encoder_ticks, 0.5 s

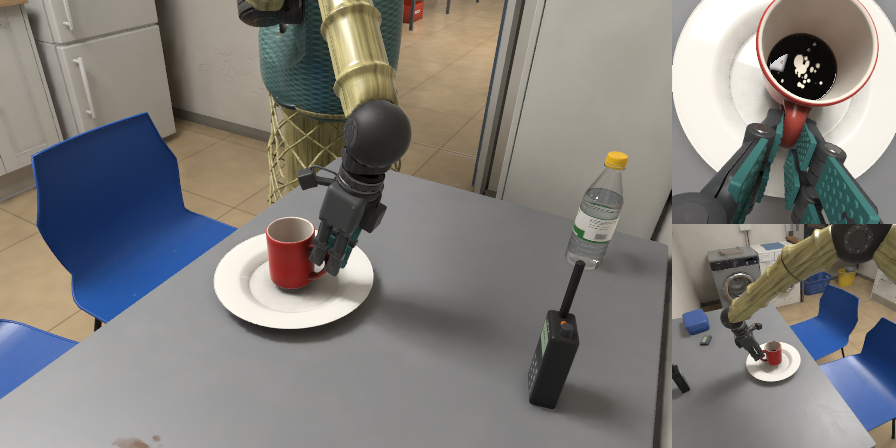R joints 122 -3 0 72 -11 -63 -37, 876 -234 87, -20 -21 -96, -71 70 -1, 13. Torso joints 523. Camera 1512 -395 568, -81 22 -54, 25 97 2
3438,2013,2046,2863,1920,1327,1631,13,523

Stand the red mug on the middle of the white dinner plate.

3430,2010,2045,2860,1918,1327,1634,0,523
